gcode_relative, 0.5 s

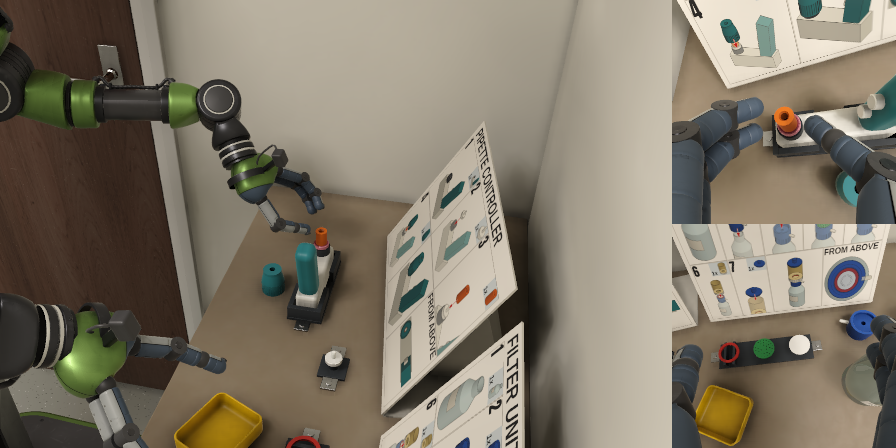R 557 -221 245, 76 0 -65, 0 -100 0, 126, tips 0 -75 146, 12 74 147, -12 74 147. L 535 296 126, 74 13 -66, -8 -96 -28, 32, tips 0 25 146, 12 -24 147, -12 -24 147. Base. Camera 809 -611 828, -19 77 -60, 97 25 1

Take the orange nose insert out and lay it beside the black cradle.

T2 G91 G1 X16.9 Y3.9 Z-27.1
